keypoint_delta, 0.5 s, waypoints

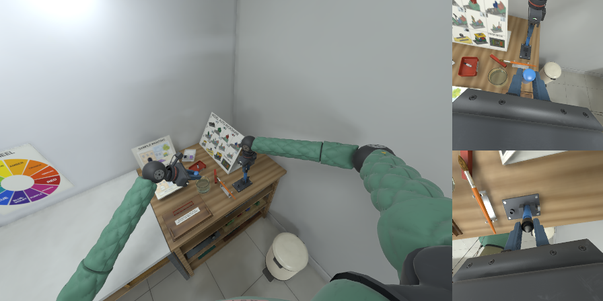R 124 786 672, 0 100 0, 77 0 64, 24. L -138 628 499, 66 62 42, 54 0 -84, 21. Base. Camera 929, 0 68 73, 100 0 0

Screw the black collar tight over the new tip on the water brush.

R500511499507500507492500495 L500500500495500508505500493
